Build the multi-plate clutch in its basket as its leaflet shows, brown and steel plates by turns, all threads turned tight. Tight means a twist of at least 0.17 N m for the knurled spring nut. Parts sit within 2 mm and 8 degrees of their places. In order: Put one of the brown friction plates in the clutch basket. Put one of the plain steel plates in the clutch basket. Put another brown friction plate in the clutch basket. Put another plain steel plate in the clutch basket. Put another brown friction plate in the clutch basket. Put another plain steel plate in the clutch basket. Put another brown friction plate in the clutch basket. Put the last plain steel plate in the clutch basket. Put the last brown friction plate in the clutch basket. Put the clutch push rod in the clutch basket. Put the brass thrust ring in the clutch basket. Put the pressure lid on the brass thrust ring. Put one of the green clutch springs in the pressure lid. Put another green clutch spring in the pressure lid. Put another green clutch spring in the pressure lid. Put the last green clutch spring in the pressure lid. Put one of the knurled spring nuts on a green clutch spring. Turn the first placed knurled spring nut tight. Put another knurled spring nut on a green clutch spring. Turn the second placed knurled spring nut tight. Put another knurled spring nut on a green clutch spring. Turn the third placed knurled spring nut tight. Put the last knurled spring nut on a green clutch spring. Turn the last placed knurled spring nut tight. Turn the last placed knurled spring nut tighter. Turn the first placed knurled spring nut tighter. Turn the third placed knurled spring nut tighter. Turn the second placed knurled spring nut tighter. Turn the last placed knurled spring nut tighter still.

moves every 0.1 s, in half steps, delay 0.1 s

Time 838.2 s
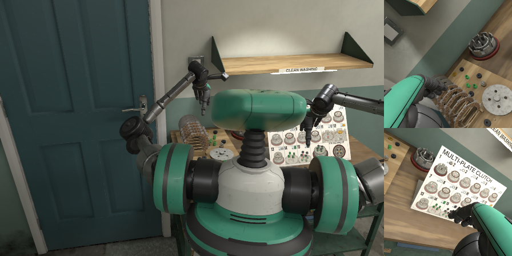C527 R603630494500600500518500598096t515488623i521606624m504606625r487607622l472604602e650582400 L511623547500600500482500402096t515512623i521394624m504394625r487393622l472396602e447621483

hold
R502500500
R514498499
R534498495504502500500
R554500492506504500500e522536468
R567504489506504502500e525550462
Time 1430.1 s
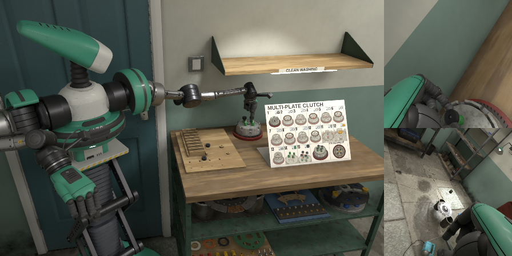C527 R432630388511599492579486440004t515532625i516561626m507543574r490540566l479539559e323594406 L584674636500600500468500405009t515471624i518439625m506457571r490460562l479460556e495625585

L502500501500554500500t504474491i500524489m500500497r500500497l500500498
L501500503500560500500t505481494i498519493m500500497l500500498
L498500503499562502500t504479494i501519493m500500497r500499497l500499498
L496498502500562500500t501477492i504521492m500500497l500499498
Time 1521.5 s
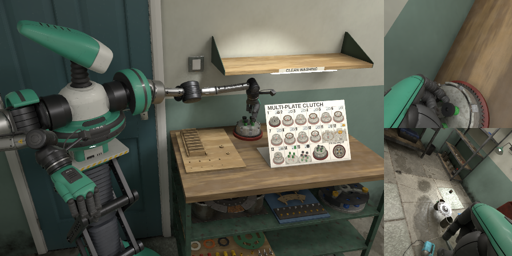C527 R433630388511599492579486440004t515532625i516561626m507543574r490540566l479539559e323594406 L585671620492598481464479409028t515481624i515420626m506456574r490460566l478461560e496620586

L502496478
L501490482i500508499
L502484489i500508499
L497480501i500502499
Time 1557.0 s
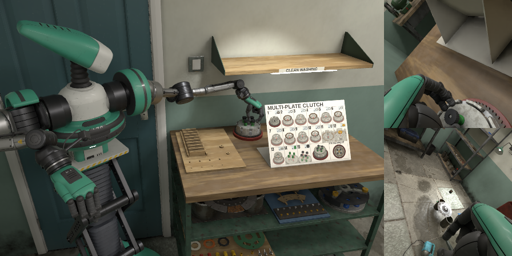C527 R433630388511599492579486440004t515532625i516561626m507543574r490540566l479539559e323594406 L584674624500600500401500517027t515474624i524432626m507432625r490460562l478460557e486624595

L499498502500458500500r500500502
L498498499501434498500r500500502
L499500497501422498500r500500502l501501501
L499500497501420498500t502502500e487500511
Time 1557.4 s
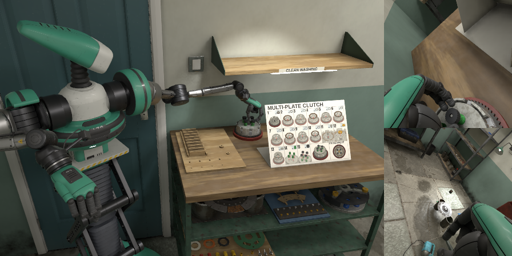C527 R433630388511599492579486440004t515532625i516561626m507543574r490540566l479539559e323594406 L584674625500600500402500481027t514474624i523432625m507432625r490460565l478460559e480628599

L501498498500422500500
L502498501500426500500t501500500
L502498501501452498500t500499500
hold
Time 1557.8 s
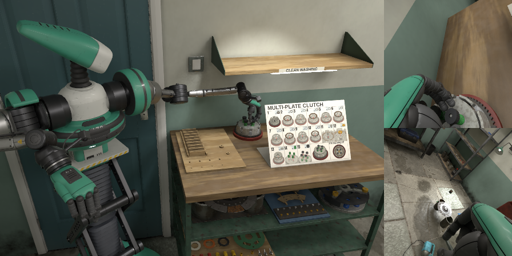C527 R433630388511599492579486440004t515532625i516561626m507543574r490540566l479539559e323594406 L584674625500600500425500434028t515475624i523432625m507432625r490460566l479461560e480627599

hold
hold
hold
Lt500498500i500503500m500502500
Lt500496500i500505500m500504500
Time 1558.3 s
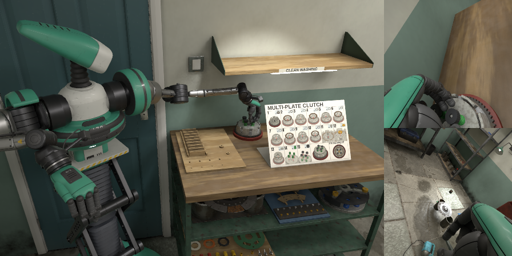C527 R433630388511599492579486440004t515532625i516561626m507543574r490540566l479539559e323594406 L584674625500600500427501432027t515474624i523432625m507432625r490460566l479461560e481627599

Lt500496500i500505500m500504500
Lt500501500i500506500m500504500
L500500500i500506500m500504500
Li500501500m500504500
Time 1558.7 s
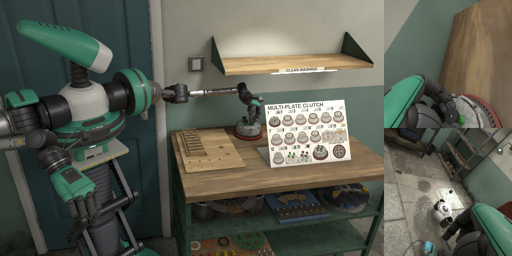C527 R433630388511599492579486440004t515532625i516561626m507543574r490540566l479539559e323594406 L584674625500600500427501432021t515473624i524438626m507436625r490460566l479461560e481627599

Lm500505500
Lt501494499i499506498m500502499
Lt502483496i499511497m499506497r500499498l500500498
Lt503474491i498516494m499511494r500500497
Lt503473490i497516494m499512494l501500497
Lt502480493i497513495m500509496r500500497
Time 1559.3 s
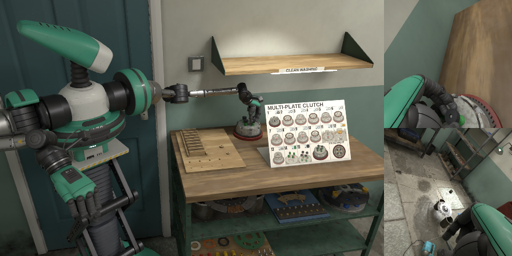C527 R433630388511599492579486440004t515532625i516561626m507543574r490540566l479539559e323594406 L584674625500600500427501432016t515471624i525440626m506440625r490460564l479461558e481627599

L500500500500502500500r500500497l501499497
L500500500499504502500r500500497
L498498499499506502500t503480494r500500497l500500498
L499498497500512500500r499500497l500500498
L498500499500520500500t503477493i497515495m499510496l500500498
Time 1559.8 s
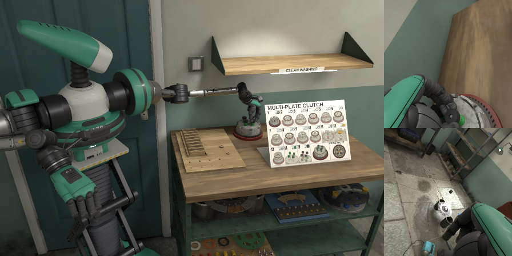C527 R433630388511599492579486440004t515532625i516561626m507543574r490540566l479539559e323594406 L584674625500600500425500434016t514471624i524440626m507440624r491460560l479460555e481627599

L498500499500542500500t503474491i497516494m499511495r500499498l500499498
L498500499500564500500t503471489i497518493m499512495
L499500497498574499500t502472489i497519492l500499499
L499500497497576501500r499499499l500499499
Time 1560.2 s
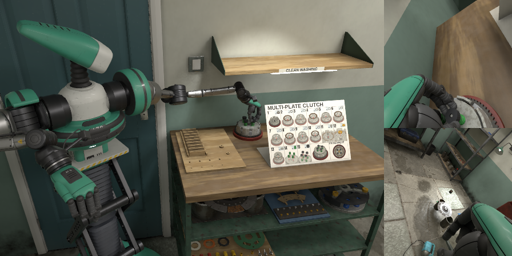C527 R433630388511599492579486440004t515532625i516561626m507543574r490540566l479539559e323594406 L584674625500600500410500457015t517470624i525439626m506441624r490459557l479460552e479628600

L499500497500576500500t499476491i495517493m499509495
L499500497500572500500t498475490m500510495r500498499l500499499
L499498497500548500500t497474489i495518492m500510495
Li496519492
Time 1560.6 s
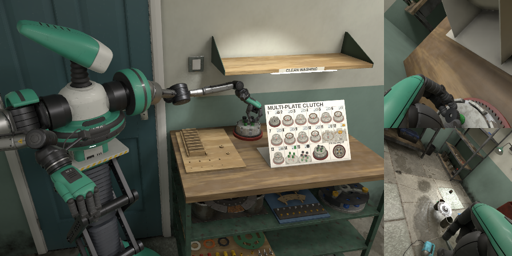C527 R433630388511599492579486440004t515532625i516561626m507543574r490540566l479539559e323594406 L584674625500600500400500509014t519469624i524440626m505442624r490458556l478458551e483626597

hold
hold
Lt497487496i499510497m500505498
Lt500501500i501500500m500501500
Li500499500m500499500
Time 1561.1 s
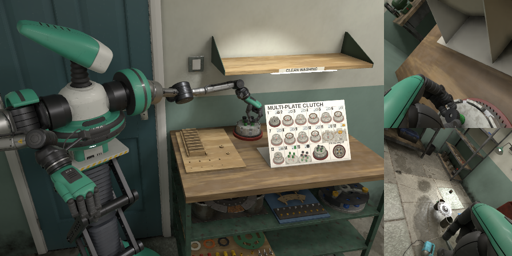C527 R433630388511599492579486440004t515532625i516561626m507543574r490540566l479539559e323594406 L584674625500600500401500517014t520470624i524439626m505442624r490457556l478458551e485624596

Lt500501500i499499500m500498500
Lt499501500i499499500m500498500
Lt500502500i500498500m500498500
Lt500504500i500496500m501496500
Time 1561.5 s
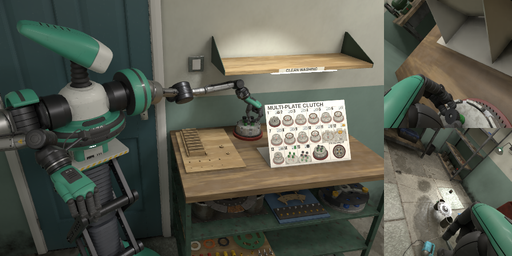C527 R433630388511599492579486440004t515532625i516561626m507543574r490540566l479539559e323594406 L584674624500600500401500517019t520472624i524437626m504439625r490457556l478458551e485624596

hold
Lt500501500m501497499
Lm500500499
L499500502500496500500t500501500
L499500502500488500500m499501500
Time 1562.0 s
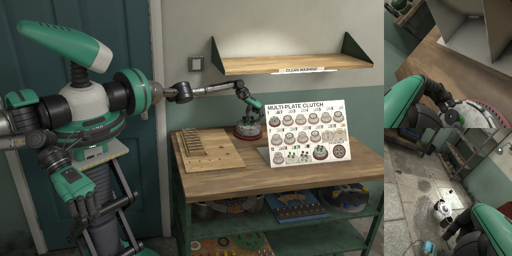C527 R433630388511599492579486440004t515532625i516561626m507543574r490540566l479539559e323594406 L584674624500600500401500517024t520473623i524433626m505435624r490457556l478458551e485624596

L500500500500468500500
L498502499500438500500e467546508
L498500499500414500500e474556493
L500498500501400498500m500499500r500501501l500500501
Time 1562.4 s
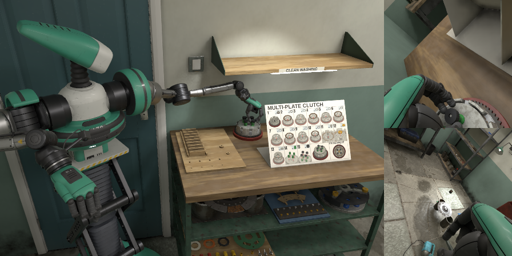C527 R433630388511599492579486440004t515532625i516561626m507543574r490540566l479539559e323594406 L584674624499600500400499493024t519474623i524433626m505436624r490457556l478458551e481629597

L503496499501408498500t498500500i500498499m501498501r500501502l500501501
L503498499501444498500t497500501i500499499m501497501r500502506l501502505
Lt497500501m501498501r500501504l500501503
Lt498500501m501498501l501501505
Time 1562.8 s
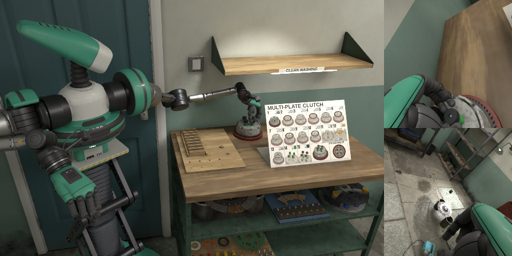C527 R433630388511599492579486440004t515532625i516561626m507543574r490540566l479539559e323594406 L584674624500600500421500439026t518474624i524432625m505434624r491459558l478459553e481633595

Lt498500500r500500502l500501504
Lt499496500i500503500m500503500r500501505l501501504
Lt499495500i500504500m500505500
Lt500495500i500504500m500505500
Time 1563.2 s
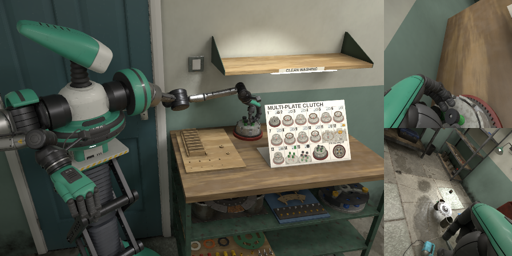C527 R433630388511599492579486440004t515532625i516561626m507543574r490540566l479539559e323594406 L584674625500600500421500438027t515474624i524432625m506432625r491459562l478461558e481633595

Lt500501500i500505500m500505500
Lt500501500i500505500m501500500
Li500505500
Lt501489498i499504499m500506498
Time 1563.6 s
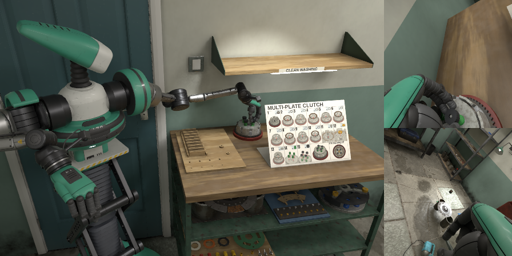C527 R433630388511599492579486440004t515532625i516561626m507543574r490540566l479539559e323594406 L585674625500600500421500438020t515473625i524439626m507437626r491460566l479461559e481633595

Lt502476492i498509496m499512495r499500498l500500498
Li498509496r500500497
L500500500500502500500t502474490i498511495m499513494r500500497l501500497
L500498500500504500500r500500497
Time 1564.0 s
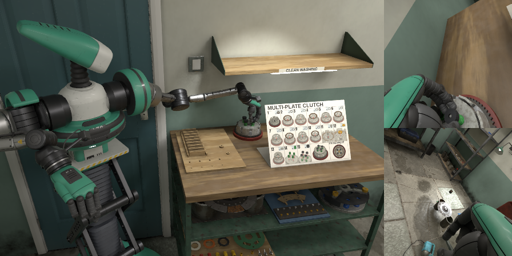C527 R433630388511599492579486440004t515532625i516561626m507543574r490540566l479539559e323594406 L584674624500600500421500439016t515469624i524440625m506438625r490460563l479461558e481633595

L500498500500504500500r500500497l501500498
L500498500500506500500i498512496r500500497l500500498
L500498500500512500500r500500497l500500498
L500498500500522500500
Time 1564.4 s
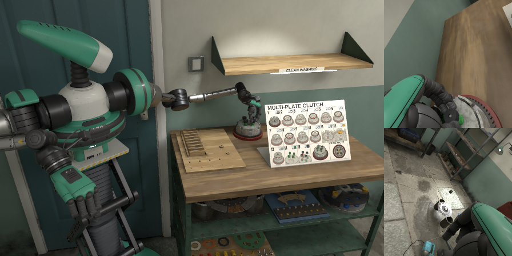C527 R433630388511599492579486440004t515532625i516561626m507543574r490540566l479539559e323594406 L584674624500600500419500442015t516469624i524440625m506438625r491460560l479461555e481633595

L500498500500542500500r500499498l500499498
L499500502500560500500
L499500502500566500500t499474490m499513494l500499498
L500498500500560500500t497471488i497515494m499513494r499499499
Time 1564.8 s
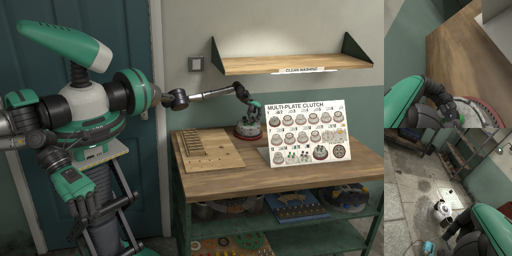C527 R433630388511599492579486440004t515532625i516561626m507543574r490540566l479539559e323594406 L584674625500600500404500471014t520469624i524439625m506440625r491460558l479460553e480633596

L501498498500536500500t496468485i497517493m500514493l500499499
Lt495466484i497519492m500514493r499499499
Lr500499499l500499499
Lt494466484r500498499
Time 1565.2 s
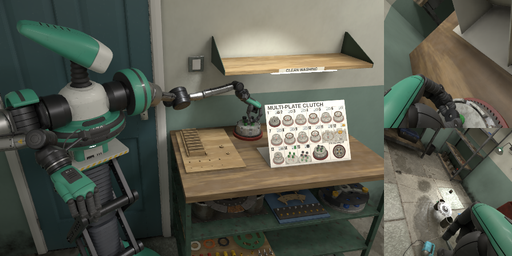C527 R433630388511599492579486440004t515532625i516561626m507543574r490540566l479539559e323594406 L584674624500600500400500492013t521468624i522439625m505441624r490459557l478459551e482631596

L500498500500510500500t493466484
L500500500500534500500
L500498500500548500500
L500498500500534500500t491466483
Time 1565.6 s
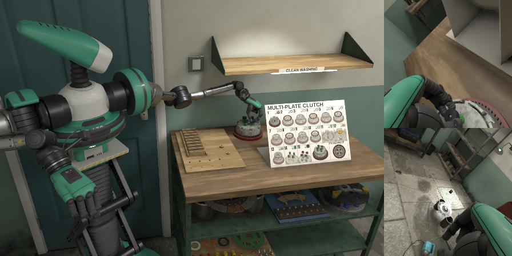C527 R432630388511599492579486440004t515532625i516561626m507543574r490540566l479539559e323594406 L584674624500600500400500507013t521468624i522439625m504441624r490457556l478458551e483630595

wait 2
Lt495469486i499517493m501513494
Lt494486495i500508497m501506497
Lt500501500i499500500m499500500
L498498499500502500500i499499500m499499500
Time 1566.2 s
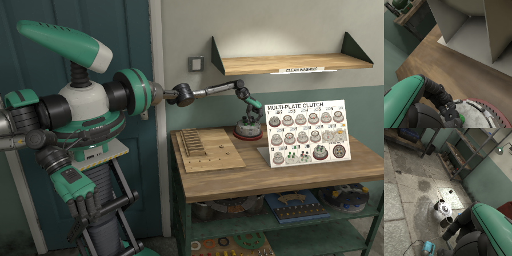C527 R433630388511599492579486440004t515532625i516561626m507543574r490540566l479539559e323594406 L584674625500600500401500516014t522469624i523438625m505441624r490457556l478458551e486626594

Lt499501500i499498500m500498500
Lt499501500i500498500m500498500
Lt499503500i500497500m500496500
Lt496505500i501496500m501494500r500502504l500502504
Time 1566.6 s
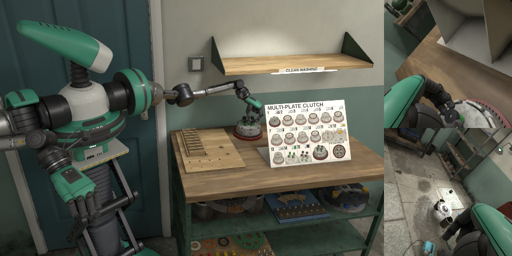C527 R433630388511599492579486440004t515532625i516561626m507543574r490540566l479539559e323594406 L584674624500600500401500517020t522471624i522435625m504438625r490457556l478458551e486626594

Lt495503500i501498500m502495500r500501504l500501503
Lt494502500i501499500r500502507l501502506
Lt495502500i501500500l501500503
Lt496502500r500500503l500500503
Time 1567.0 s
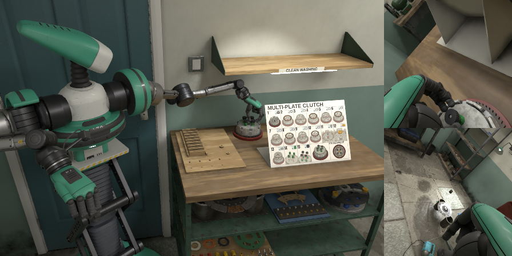C527 R433630388511599492579486440004t515532625i516561626m507543574r490540566l479539559e323594406 L584674624500600500401500517026t516473624i523433625m506433625r490459562l478460556e486626594

Lr500500502l500500502
Lr500500502
Lt501500500
Lr500500501l500500501
L500500500500476500500
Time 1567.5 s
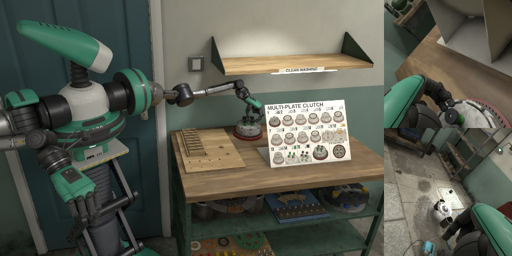C527 R433630388511599492579486440004t515532625i516561626m507543574r490540566l479539559e323594406 L584674624500600500401500517027t514475624i523433625m506433625r490460565l478460558e486626594

L500500500500440500500
L499502502500416500500
L500500500501406498500t502501501
L501498498501408498500
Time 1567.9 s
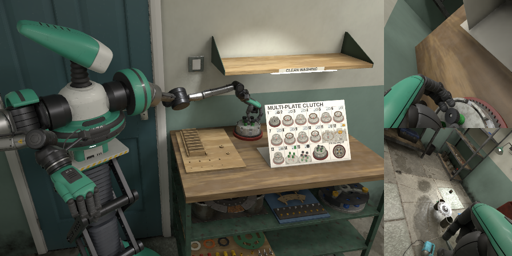C527 R433630388511599492579486440004t515532625i516561626m507543574r490540566l479539559e323594406 L584674625500600500404500474026t515474624i523433625m506433625r490460566l478460559e481632596

L501498498501414498500
L503498499500446500500
L502498501500486500500
L499500502500506500500
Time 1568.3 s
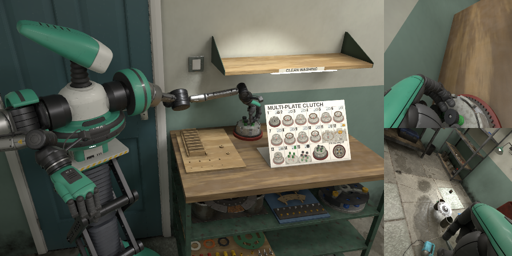C527 R433630388511599492579486440004t515532625i516561626m507543574r490540566l479539559e323594406 L585674624500600500427500432027t515474625i523433625m506433625r490460566l478460559e482633595

hold
hold
hold
Lt500498500i500501500
Lt500494500i500505500m500504501
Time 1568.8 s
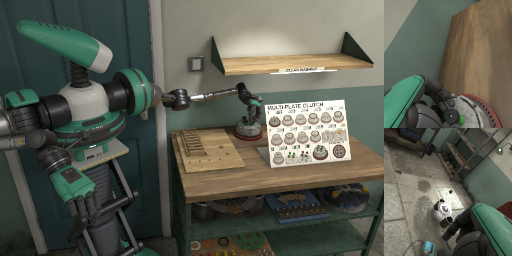C527 R432630388511599492579486440004t515532625i516561626m507543574r490540566l479539559e323594406 L584674625500600500425500434027t515474625i523433625m506433625r490460566l478460559e481633595

hold
Lt499500500i500505500m500505500
Li500505500m500506499
Li500500499m500505500
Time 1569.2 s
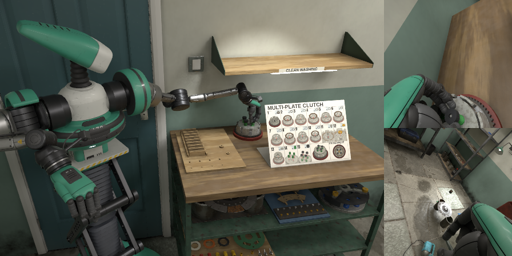C527 R433630388511599492579486440004t515532625i516561626m507543574r490540566l479539559e323594406 L584674624500600500425500434021t515472625i523437625m506436626r490460566l478460559e481633595

Lt500495499i500502500m500501500
Lt502478493i499509497m500506496r500500499l501500499
Lt504468488i498515495m500512494r500500497l501500497
L500498500i497515494m500513494
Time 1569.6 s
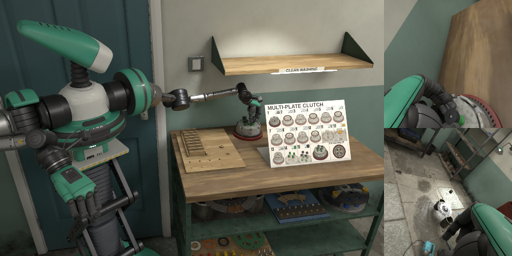C527 R433630388511599492579486440004t515532625i516561626m507543574r490540566l479539559e323594406 L584674625500600500425500434017t515471624i524439626m506439625r490460566l478460559e481633595

Li497515494m499513494r500500497l501500498
Lr500500497l501499498
Lt504470488m499512494l500500498
Lr500500497l500500498
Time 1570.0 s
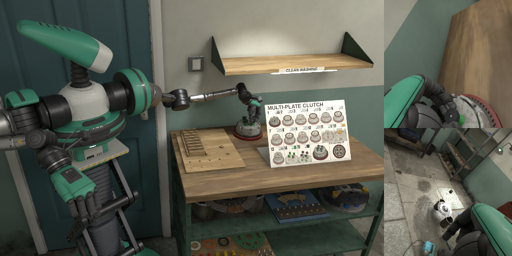C527 R433630388511599492579486440004t515532625i516561626m507543574r490540566l479539559e323594406 L584674625500600500425500434015t514470624i524439625m506440625r490460562l479460556e481633595

hold
Lr500499497l500499498
L501496498
hold
Lt505471488r500499498l500499499
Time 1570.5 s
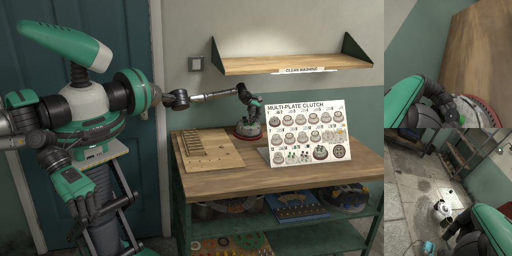C527 R433630388511599492579486440004t515532625i516561626m507543574r490540566l479539559e323594406 L584674625500600500425500434015t514470624i524439625m506440625r490459558l479459552e481633595

Lt505469488i497516494
Lt506466485i497518493m499514493r499499499l500499499
L501498498500506500500t507460480i496521491m499517491r499499499
L501498498500520500500
L500496500500534500500
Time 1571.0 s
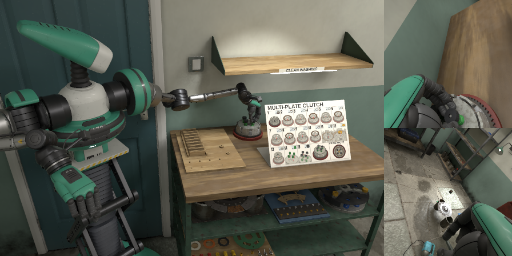C527 R433630388511599492579486440004t515532625i516561626m507543574r490540566l479539559e323594406 L584674624500600500423500437015t514469624i522439625m504441625r490458556l478458551e481633595

L500496500500540500500
L500496500500536500500e492496509
L500496500500520500500
Lt502462481i500523490m502513493r500499500
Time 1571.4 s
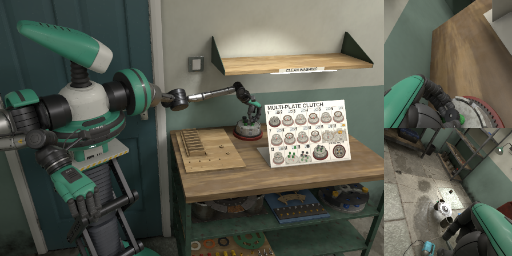C527 R433630388511599492579486440004t515532625i516561626m507543574r490540566l479539559e323594406 L584674625500600500409500458014t518469624i520437626m504443624r490457556l478458551e479634596

Lt499469487i501520492m502509495
Lt499467486i500521492m501511495
L502496497500506500500t499461481i498523490m499514492
L500498496500522500500
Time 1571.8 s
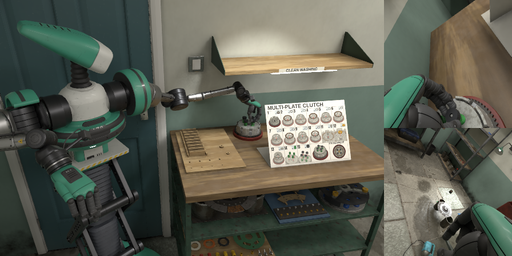C527 R433629388511599492579486440004t515532625i516561626m507543574r490540566l479539559e323594406 L584674625500600500409500459014t519469624i523438626m506442624r490457556l478458551e479633597

L501498498500534500500
L501498498500540500500t499462481
L501496498498536499500
L501496498498522499500
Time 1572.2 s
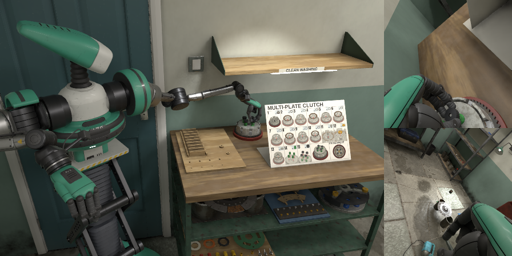C527 R432630388511599492579486440004t515532625i516561626m507543574r490540566l479539559e323595406 L584674625500600500402500482012t520468624i522438625m503443624r490457556l478458551e480633597

Lt495463481i498523490
L502496497
Lt493464481
L502496497500506500500i493519492
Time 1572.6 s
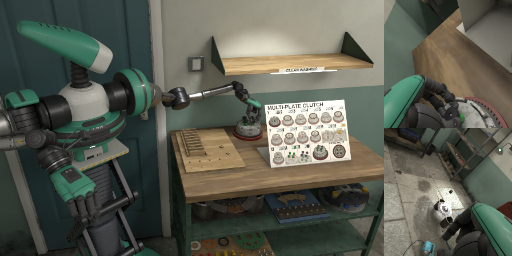C527 R432630388511599492579486440004t515532625i516561626m507543574r490540566l479539559e323595406 L584674625500600500401500487010t521467624i528441625m503443624r490457556l478458551e481632596

L502496497500522500500
L504496498500536500500t492464482m502515492
L504496498500540500500
L502496497500536500500i493520491
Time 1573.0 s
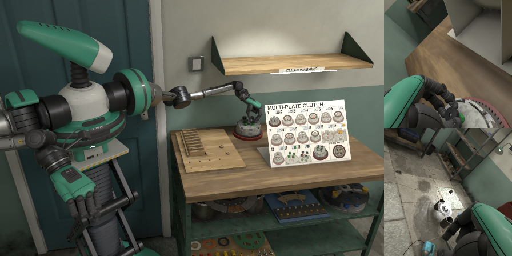C527 R432630388511599492579486440004t515532625i516561626m507543574r490540566l479539559e323595406 L584674625500600500400500504011t521467624i527440625m503443624r490457556l478458551e482630596

L502496497500522500500
hold
Lt490464481m501514492
hold
Lt495475490i496514495m502510495
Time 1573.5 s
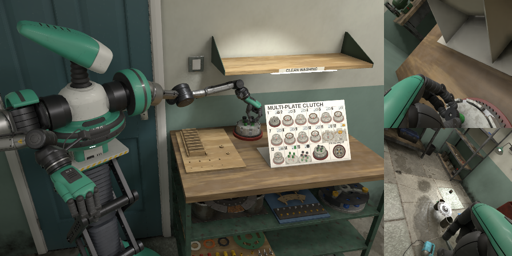C527 R432630388511599492579486440004t515532625i516561626m507543574r490540566l479539559e323595406 L584674625500600500401500516011t520467624i526440625m503443624r490457556l478458551e486627594

Lt499494498i499503499m502503499
Lt501501500i500499500m501499500
Lt500501500i500499500m500498500
L500498496t499501500i500498500m500497500
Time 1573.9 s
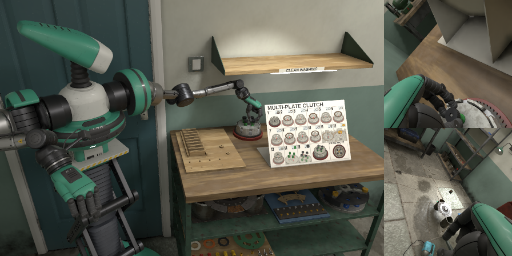C527 R433629388511599492579486440004t515532625i516561626m507543574r490540566l479539559e323594406 L584674625501600500401500516015t522470624i526438625m504442624r490457556l478458551e486627594

Lt499501500i500497500m500498500
Lt497504500i500494500m500494500r500501502l500501501
Lt495504500i499496500m501492500r500504504l501502505
Lt495503500i498497500m502494501r500501505l500501503
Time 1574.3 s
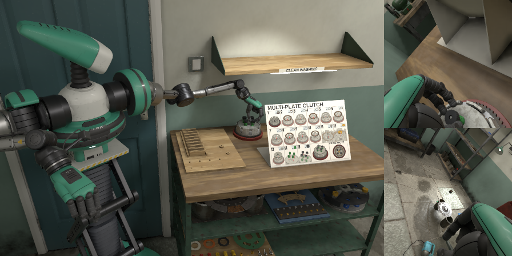C527 R432630388511599492579486440004t515532625i516561626m507543574r490540566l479539559e323594406 L585673624500600500401500517021t521472624i526435625m503438625r490457556l478458551e486626594

Lt497500500m502498501r500501503l501501505
Lt498500500i499500500r500500502l501501504
Lt498500500r500500502
Lt499500500m501500500r500500502l500500502
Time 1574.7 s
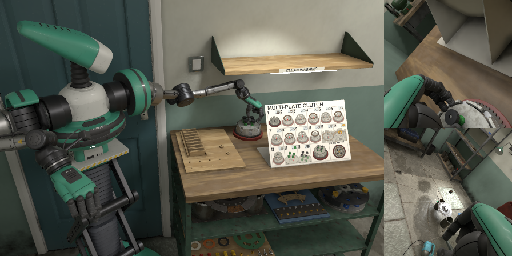C527 R433630388511599492579486440004t515532625i516561626m507543574r490540566l479539559e323595406 L584674624500600500401500517027t515474624i524432625m506432626r490459562l479461558e486626594

Lr500500502
Lr500500502l500500501
Lr500500502
Lr500500502
L500494500
L500484500
L499476502500498500500
